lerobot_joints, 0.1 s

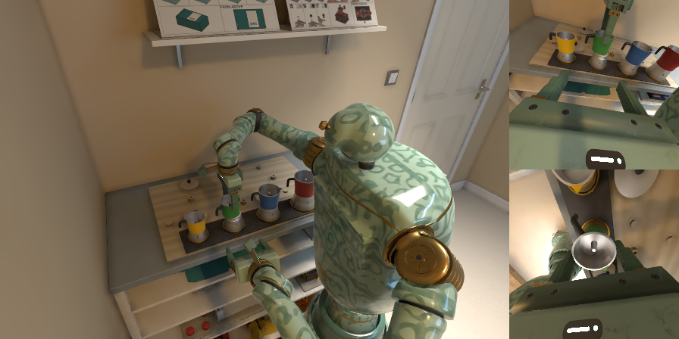R joints 112 65 -93 127 -119 115 -166, 394 -270 1005, -1 0 -100, 17 -98 0, 73. L joints 57 38 -61 127 -112 44 -27, 395 -43 1004, 8 -95 -31, -100 -8 2, 88. Torso joints 281. Base. Camera 524 524 1637, -22 -82 -53, -96 26 0
{"right_j1.pos": 112.1, "right_j2.pos": 64.8, "right_j3.pos": -92.8, "right_j4.pos": 127.1, "right_j5.pos": -118.5, "right_j6.pos": 114.8, "right_j7.pos": -165.6, "right_grip.pos": 66, "left_j1.pos": 57.0, "left_j2.pos": 38.3, "left_j3.pos": -60.6, "left_j4.pos": 126.5, "left_j5.pos": -112.4, "left_j6.pos": 44.1, "left_j7.pos": -26.6, "left_grip.pos": 80, "t1.pos": 280.6, "forward.pos": 0.0, "left.pos": 0.0, "turn_left.pos": 0.0}

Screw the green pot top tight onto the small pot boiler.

{"right_j1.pos": 112.1, "right_j2.pos": 64.8, "right_j3.pos": -92.7, "right_j4.pos": 127.1, "right_j5.pos": -118.5, "right_j6.pos": 114.8, "right_j7.pos": -165.6, "right_grip.pos": 57, "left_j1.pos": 56.7, "left_j2.pos": 29.6, "left_j3.pos": -64.9, "left_j4.pos": 121.7, "left_j5.pos": -120.9, "left_j6.pos": 43.9, "left_j7.pos": -23.2, "left_grip.pos": 80, "t1.pos": 280.7, "forward.pos": 0.0, "left.pos": 0.0, "turn_left.pos": 0.0}
